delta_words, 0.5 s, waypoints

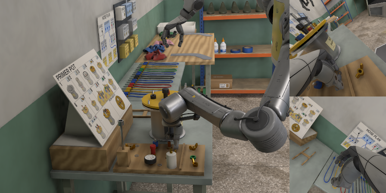R 122 384 1841, 0 100 0, -99 0 16, 44, tips 14 20 134, 26 81 135, 7 81 136, -11 44 71. L 80 665 1281, 0 100 0, 2 0 -100, 5, tips 17 -35 122, 19 -66 124, 7 -47 81, -11 -44 72. Base. Camera 687, -2 34 94, 100 6 0

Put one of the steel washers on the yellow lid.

R right 0 open 1t500500500i500500500m500500500r500500500 L down 4 tipaway 0 close 5t501496501i500505500m500500499r500499500 B500500500
